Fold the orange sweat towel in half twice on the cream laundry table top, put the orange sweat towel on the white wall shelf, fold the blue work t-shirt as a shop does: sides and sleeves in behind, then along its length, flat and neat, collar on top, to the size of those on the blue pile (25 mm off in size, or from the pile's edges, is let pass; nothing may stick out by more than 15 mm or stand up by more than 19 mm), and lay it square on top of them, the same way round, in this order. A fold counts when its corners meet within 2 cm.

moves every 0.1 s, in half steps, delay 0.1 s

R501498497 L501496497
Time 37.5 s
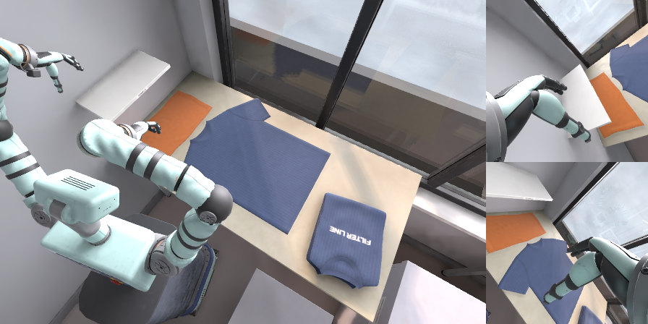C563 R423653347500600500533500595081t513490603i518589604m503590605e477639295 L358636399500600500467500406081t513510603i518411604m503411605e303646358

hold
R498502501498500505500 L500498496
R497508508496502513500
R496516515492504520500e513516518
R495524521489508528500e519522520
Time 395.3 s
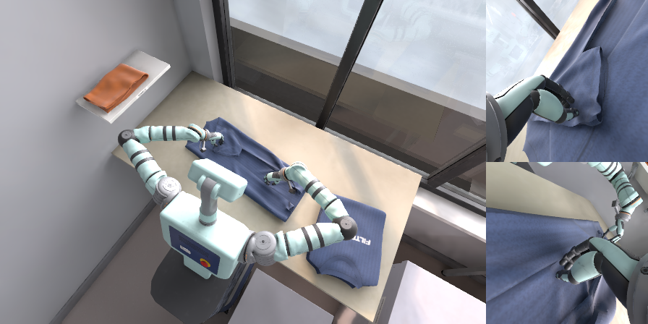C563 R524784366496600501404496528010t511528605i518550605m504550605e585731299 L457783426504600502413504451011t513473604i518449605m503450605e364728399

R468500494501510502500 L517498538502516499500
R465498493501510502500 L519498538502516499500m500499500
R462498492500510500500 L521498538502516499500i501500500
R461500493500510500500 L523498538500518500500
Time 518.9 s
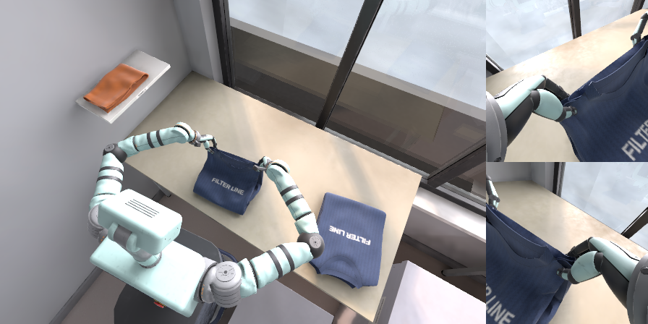C563 R509757375451587498526517595005t513532604i518548604m503549604e549717282 L456757400529587460442483420002t512469604i517454605m503455604e358719375

R513518527 L512518528
R512518523498500501500 L510516524500500500500
R511516521 L510516524498500501500
R511516521497500499500 L510516524
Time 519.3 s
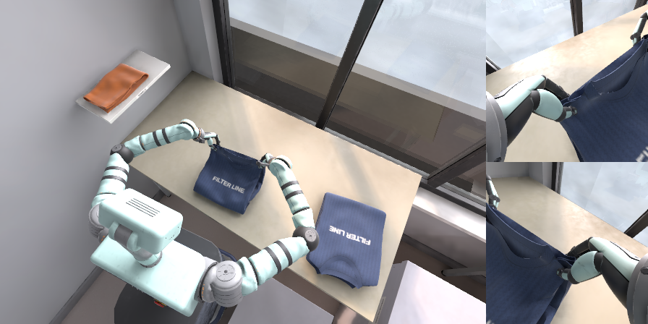C563 R512762381450587496525519595005t513532604i518548604m503549604e546720287 L458762406528587459442481421002t512469604i517454605m503455604e363721376

R512516523 L511516521498500501500
R511518521498502501500 L510518520496498502500
R510518520496502502500 L508518521496498502500
R509516518496500502500 L507516519498500501500
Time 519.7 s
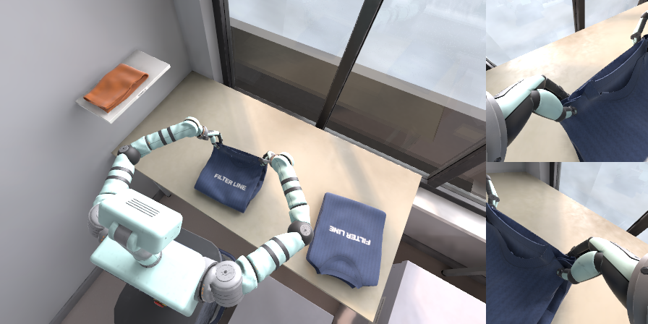C563 R515767387449586494525521594005t513532604i518548604m503549604e542723292 L461767412527586456442478421002t512469604i517454605m503455604e370723376

R509516518496500502500 L507516519498500501500
R508516516496500502500 L508518516496500502500
R508516516496500500500 L508516516495500503500
R508516516494500501500 L506516517496500504500
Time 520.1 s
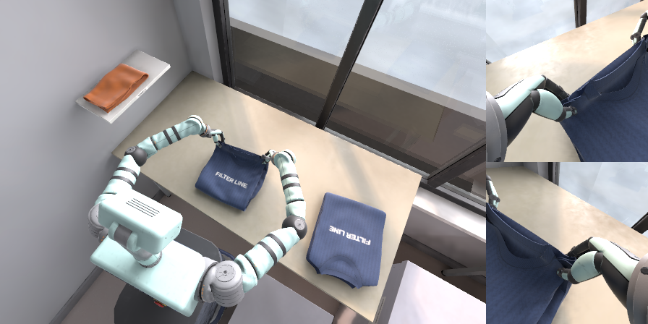C563 R517771391448585491525525594005t513532604i518548604m503549604e538725298 L463771416526585453442475422002t512469604i517454605m503455604e376725375

R507516514493502504500 L506516517496498504500
R507516514493502504500 L505516515493498504500
R506518513492500502500 L504516513493500504500
R506516513490500503500 L504516513493500504500
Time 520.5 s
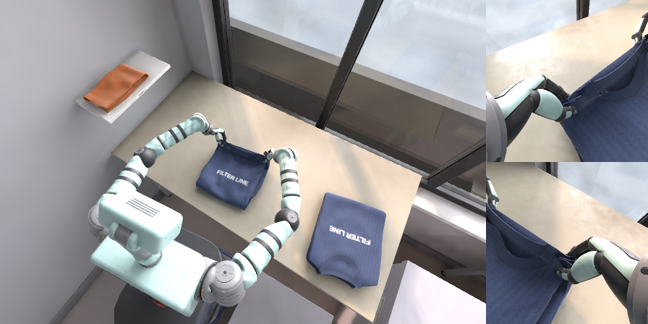C563 R519776395445583486524531592005t513532604i518548604m503549604e532726304 L465775420524582448444468424002t512469604i517454605m503455604e386726374

R504514509491500504500 L503516510491500504500
R501508502 L500508500
L497500495
hold
